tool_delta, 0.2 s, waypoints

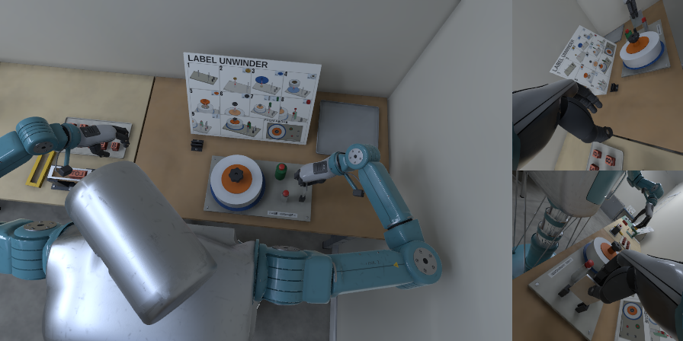R 161 959 283, -6 100 0, -100 -6 1, 0, tips 15 40 124, 20 54 125, 4 53 125. L -409 874 363, 0 100 1, -81 0 -59, 43, tips 15 -18 124, 21 -76 126, 4 -75 126. Base. Camera 1077, 0 95 32, 100 0 0

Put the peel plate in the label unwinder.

R500499505t501518493i500488495m500494497 L500500500500500500499t500500500i500501500m500500500 B500500500
